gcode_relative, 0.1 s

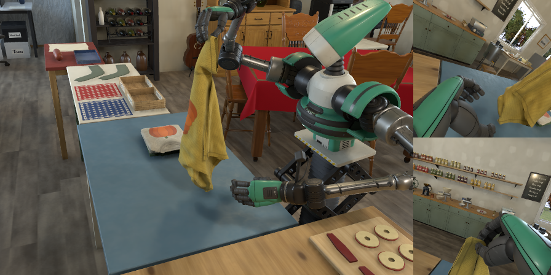R 547 -27 1363, 42 47 -77, 88 -1 48, 0, tips 18 44 121, 21 59 125, 4 57 125, -13 53 122, -28 55 109. L 505 216 981, -1 -93 -38, -100 1 1, 59, tips 15 -10 124, 21 -84 125, 4 -84 125, -13 -84 121, -28 -87 109. Base. Camera 989 1004 1596, -36 -81 -46, -92 38 4

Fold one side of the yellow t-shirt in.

T2 G91 G1 X0.0 Y0.0 Z0.0 A0.0 B0.0 C0.0 S59.5
